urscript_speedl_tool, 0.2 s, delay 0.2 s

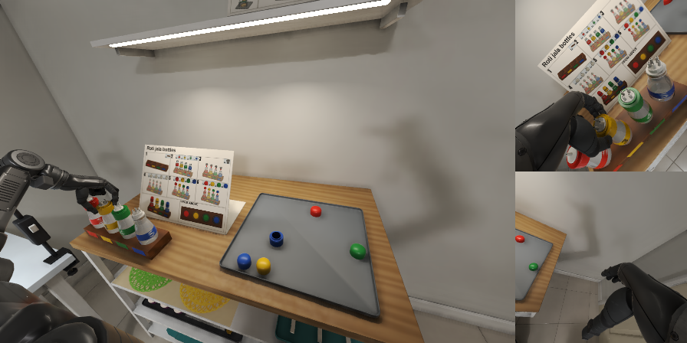R 375 105 114, 0 100 0, 64 0 77, 96, tips 15 -12 123, 21 106 124, 4 106 125, -13 107 122, -28 104 102. L -549 371 497, 0 100 1, -57 1 -82, 37, tips 14 -20 124, 23 -71 125, 6 -72 124, -10 -43 56, -22 -42 51. Base. Camera 513, -3 48 87, 100 7 0

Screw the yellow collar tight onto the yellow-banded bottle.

speedl(in_tool([-0.004, -0.001, 0.000, 0.00, 0.00, 0.00]), a=5) # right
rq_move(0) # right
set_thumb([0.000, 0.000, 0.000]) # right
set_index([0.000, 0.000, 0.000]) # right
set_middle([0.000, 0.000, 0.000]) # right
set_ring([0.000, 0.000, 0.000]) # right
set_little([0.000, 0.000, 0.000]) # right
speedl(in_tool([0.005, 0.005, -0.002, -0.01, -0.01, -1.79]), a=5) # left
rq_move(195) # left
set_thumb([0.000, 0.000, 0.000]) # left
set_index([0.000, 0.000, 0.000]) # left
set_middle([0.000, 0.000, 0.000]) # left
set_ring([0.000, 0.000, 0.000]) # left
set_little([0.000, 0.000, 0.000]) # left
set_base([0.000, 0.000, 0.00])
